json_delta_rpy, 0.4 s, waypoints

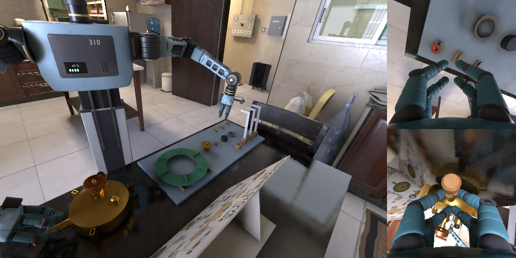R 494 -131 818, -5 78 -63, -88 -33 -34, 14, tips 18 -16 130, 19 14 130, -19 5 131, -19 -5 131. L 109 641 850, -7 -7 -99, 73 -69 0, 12, tips 18 15 131, 19 -13 131, -19 -13 131, -19 13 131. Base. Camera 892 77 1302, -78 37 -51, 40 92 5

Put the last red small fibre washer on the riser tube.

{"right": {"position": {"x": -0.4, "y": 0.8, "z": 0.4}, "rotation": {"roll": 0.0, "pitch": 0.1, "yaw": 0.0}, "grip": 0.00, "thumb": {"thumb_x": -0.4, "thumb_y": 13.0, "thumb_z": -5.0}, "index": {"index_x": 2.0, "index_y": -21.0, "index_z": -10.0}, "middle": {"middle_x": 0.0, "middle_y": -21.4, "middle_z": -11.9}, "ring": {"ring_x": 0.0, "ring_y": 21.4, "ring_z": -12.0}}, "left": {"position": {"x": -25.4, "y": 33.2, "z": -36.2}, "rotation": {"roll": 0.1, "pitch": 0.1, "yaw": -1.2}, "grip": 0.32, "thumb": {"thumb_x": 0.0, "thumb_y": 12.2, "thumb_z": 0.0}, "index": {"index_x": 0.0, "index_y": -12.8, "index_z": 0.1}, "middle": {"middle_x": 0.0, "middle_y": -14.0, "middle_z": 0.1}, "ring": {"ring_x": 0.0, "ring_y": 14.0, "ring_z": 0.1}}, "base": {"forward": -0.1, "left": -0.1, "turn_left": 0.0}}
